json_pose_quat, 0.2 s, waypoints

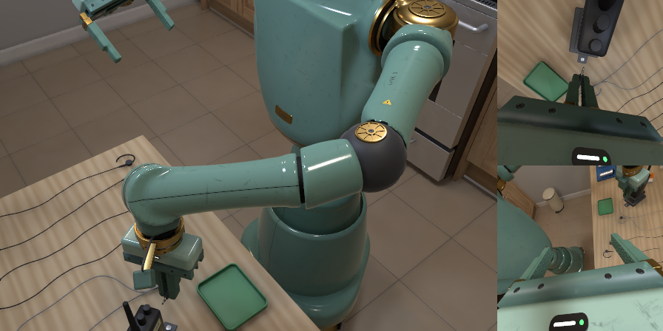R 436 -71 1198, -19 72 -67, 98 15 -12, 110. L 602 250 952, 7 7 -100, 56 -83 -1, 7. Camera 736 652 1628, -42 -57 -70, -80 60 -1
{"right": {"position": [0.436, -0.071, 1.198], "rotation": [0.344, -0.612, -0.677, -0.222], "gripper": 0.110}, "left": {"position": [0.602, 0.250, 0.952], "rotation": [0.021, -0.955, -0.292, -0.045], "gripper": 0.007}}

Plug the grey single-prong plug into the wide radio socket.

{"right": {"position": [0.435, -0.071, 1.199], "rotation": [0.344, -0.611, -0.677, -0.222]}, "left": {"position": [0.615, 0.258, 0.954], "rotation": [0.000, -0.955, -0.297, 0.015], "gripper": 0.000}}
